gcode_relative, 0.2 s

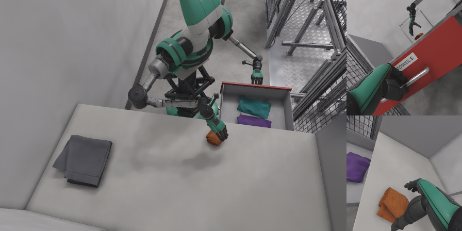R 485 -274 929, 0 1 -100, 100 10 0, 96, tips 15 -12 123, 21 105 124, 4 106 125, -13 106 122, -28 104 102. L 395 281 721, 37 -52 -77, -44 63 -64, 0, tips 15 -39 124, 22 -52 125, 4 -50 125, -14 -54 122, -29 -54 110. Base. Camera 709 -722 1950, -40 29 -87, 68 72 -8

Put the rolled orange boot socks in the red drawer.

T1 G91 G1 X1.5 Y1.5 Z-13.3 A-0.5 B0.1 C0.0 S96.0
T2 G91 G1 X0.0 Y0.0 Z0.0 A0.0 B0.0 C0.0 S0.1
T2 M100 (index) 0.3 -3.6 2.2
